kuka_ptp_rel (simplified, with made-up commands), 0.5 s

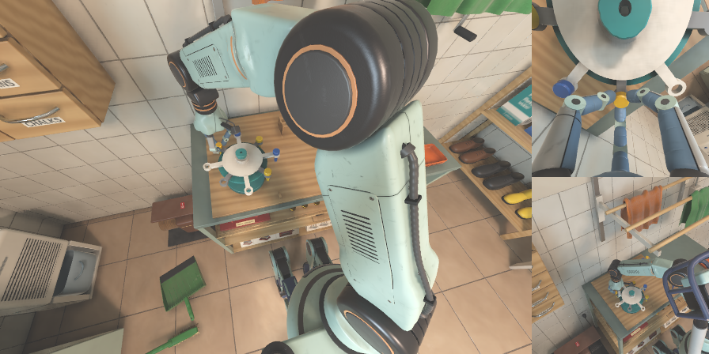R joints -28 22 83 -6 63 -74, 473 251 134, 2 1 -100, -25 97 1, 17, tips 0 -16 146, 15 9 145, -14 8 146. Torso joints 124. Base. Camera 52 193 597, 48 -12 -87, -25 -97 0

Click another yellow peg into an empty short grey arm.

PTP_REL {A1 -0.09, A2 -0.75, A3 -0.55, A4 0.05, A5 1.23, A6 -0.05}
GRIP(4.4)
SET_thumb({thumb_x 0.0, thumb_y -15.5, thumb_z 8.5})
SET_index({index_x 18.4, index_y 11.0, index_z 11.7})
SET_middle({middle_x -20.5, middle_y 11.3, middle_z 12.8})
